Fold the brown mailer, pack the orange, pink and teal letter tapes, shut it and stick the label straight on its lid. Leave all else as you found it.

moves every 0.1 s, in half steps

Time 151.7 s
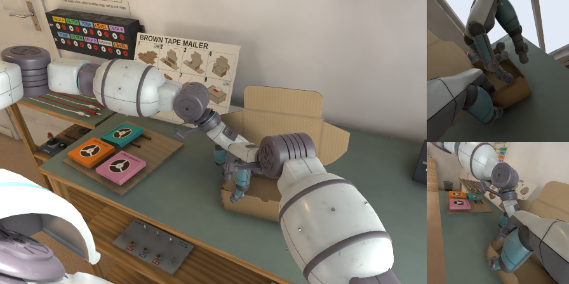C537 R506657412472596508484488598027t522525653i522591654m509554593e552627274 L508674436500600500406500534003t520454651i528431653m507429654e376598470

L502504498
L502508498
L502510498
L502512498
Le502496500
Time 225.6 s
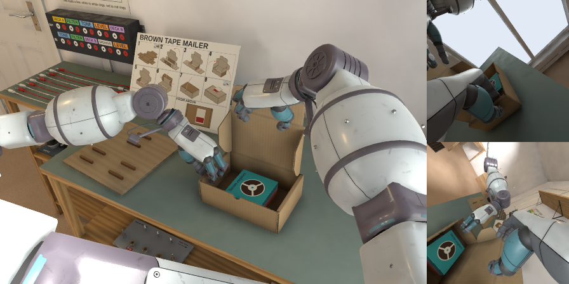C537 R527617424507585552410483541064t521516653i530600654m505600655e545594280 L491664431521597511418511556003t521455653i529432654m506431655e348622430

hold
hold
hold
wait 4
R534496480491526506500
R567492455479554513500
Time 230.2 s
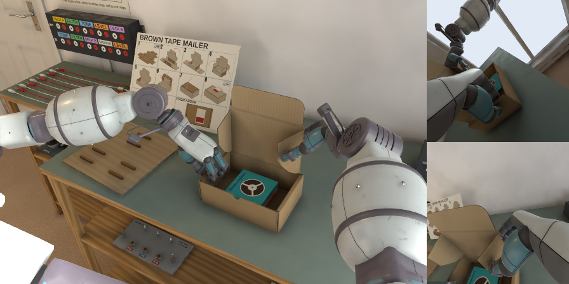C537 R547641427435566537555509583049t521516653i530585655m505585655e536608275 L491665430521597511418511556003t521455653i528432654m505431654e348622430

R497502504i500489500
R497500506t501508500i500500499m500501499
Ri500503499
R495502503t501511499i500500499m500499499
R495502503t501508500i500497500
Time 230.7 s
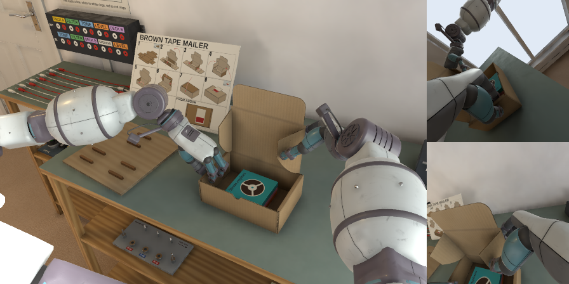C537 R546641427434566537555509583038t521522653i530579654m505581654e536608275 L491665430521597511418511556003t521455653i528432654m505431654e348622430

R497502504
R497500506502500502500t500505500i500497500m500497500
Ri500497500
R497502504t500505499i500496499m500497500
R497502504t501506499i500496499m500496500
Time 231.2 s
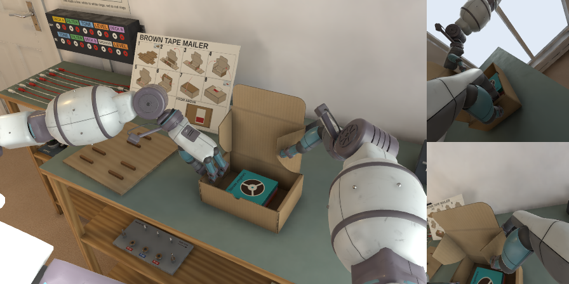C537 R545641428434565537555509583027t521528653i530575654m505576654e536609276 L491665430521597511418511556003t521455653i528432654m505431654e348622430

R495502503t501507499i500495499
R495500505t501507499m500497499
R497500504500502502500t501508499i500495499m501496499
R497502504t500508499i500495499m501496499
R500502502t500508499i500494499m500495499
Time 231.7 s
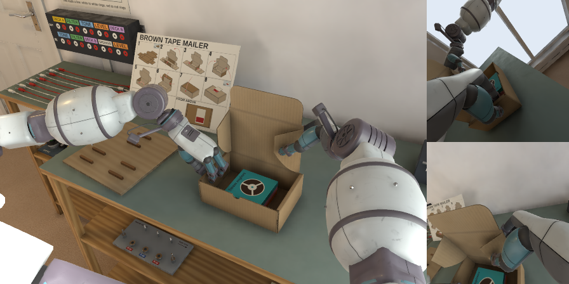C537 R544641428433564538556509583016t522535652i530570653m506571653e535609276 L490665431521597511418511556003t521455653i528432654m505431654e348622430

Rt500508499i500494499m500495499 Lt503472489m501510495
Rt501508498i500493499m500494499
Rt501509498i500493498m500494499
Rt500509498i500493498m500494499
Rt500510498i500493498m500494498
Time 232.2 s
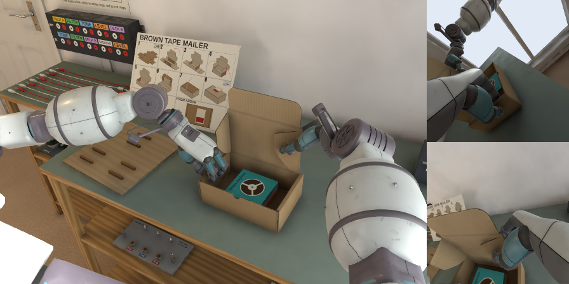C537 R544641428434564538556509583005t522540652i530564653m506566654e535609276 L490665431521597511418511556003t521455653i528432654m505431654e348622430

Rt500508498i499495499
Rt500505499i499497499m500497499
R498498498t500502500i500499500m500499500
R497494495t501500500i501501500m500501500
R497492493t500500499
R497492493t500499499i500501499m500501499
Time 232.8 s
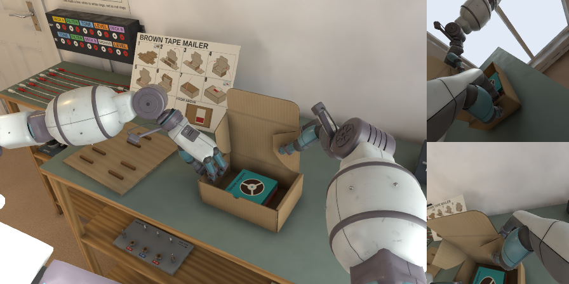C537 R543640427434564538556509583009t521538652i530566654m505568654e536609275 L490665431521597511418511556003t521455653i528432654m505431654e348622430

R497492493i500501499
R497492493t501498500i500502499m500502499
R499490494t501494500i500510500m501508499
R503484496498498498500t501488501i500518500m501512499
R511470508497498495500t501484501i499523500m501519499
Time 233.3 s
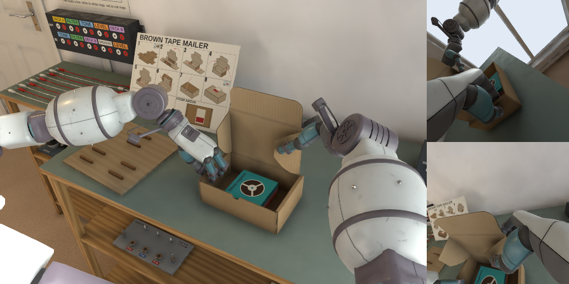C537 R543636426434565537555509583033t521527652i530581653m506580653e537607273 L491665430521597511418511557003t521455653i528432654m505431654e348622430

R519456518494498491500t501482500i499518501m500519500
R524446514490498486500t501482499i500511501m500514501
R525444507489498484500t501482499i500508501m500509501
R523448496487498481500i500506501m500506501
R520458491489498484500t499501501
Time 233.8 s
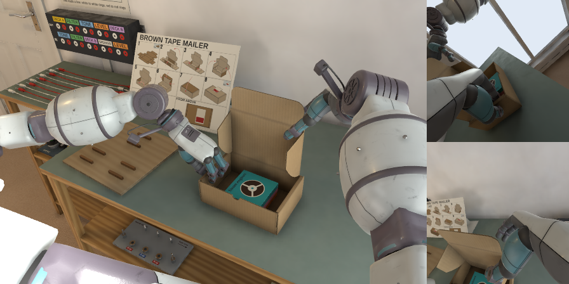C537 R549624427442576531555509583076t522503652i530599654m506599654e542598278 L491665430521597511418511557003t521455653i528432654m505431654e349622430

R514470492492500488500t499508501i500502500
R507484497495500493500t499510501
R504492501497498495500t500507500
R504496501t500505500
hold
